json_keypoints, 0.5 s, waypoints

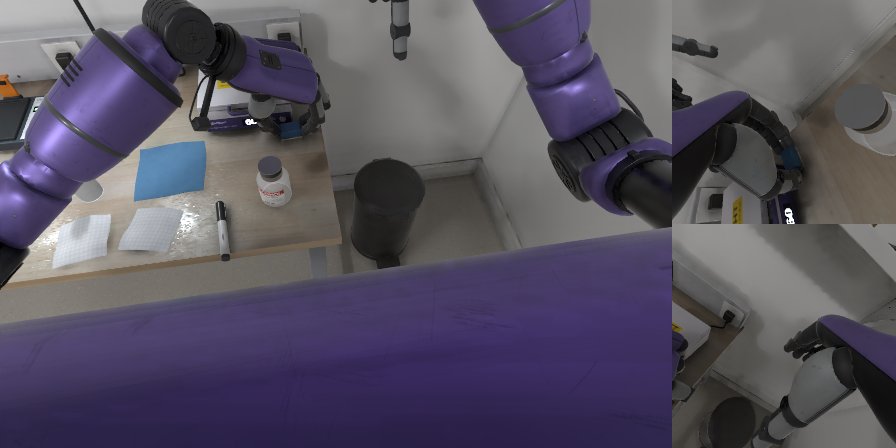R 852 -233 227, 0 0 -100, 100 0 0, 168, tips 26 -18 216, 37 182 218, 7 183 219, -22 184 213, -49 181 180. L 780 -6 34, 29 2 -96, -8 100 0, 45, tips 26 -45 217, 41 -117 219, 11 -117 219, -17 -71 107, -37 -71 96. Camera 129 -11 662, 50 -8 -86, -15 -99 0
{"right": {"points": [852.0, -232.8, 346.8, 757.8, -232.9, 226.9, 945.8, -233.0, 226.6], "thumb": [26.1, -18.5, 216.2], "index": [36.9, 182.3, 218.3], "middle": [6.9, 183.1, 219.3], "ring": [-21.9, 183.8, 212.8], "little": [-49.1, 180.7, 180.0]}, "left": {"points": [744.8, -8.4, 148.4, 776.8, 26.7, 33.5, 782.3, -38.3, 33.7], "thumb": [26.2, -45.5, 217.4], "index": [41.2, -116.6, 219.2], "middle": [11.2, -117.2, 219.3], "ring": [-17.0, -71.2, 106.9], "little": [-36.9, -70.6, 96.5]}}

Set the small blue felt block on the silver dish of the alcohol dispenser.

{"right": {"points": [851.6, -232.9, 347.2, 757.5, -233.0, 227.2, 945.5, -233.1, 227.1]}, "left": {"points": [716.3, -10.1, 221.0, 749.0, 17.7, 106.2, 753.3, -32.5, 106.3], "thumb": [27.1, -57.4, 214.7], "index": [40.5, -110.8, 217.7], "middle": [11.1, -110.8, 217.4], "ring": [-18.0, -72.4, 98.9], "little": [-37.2, -72.3, 89.9]}}
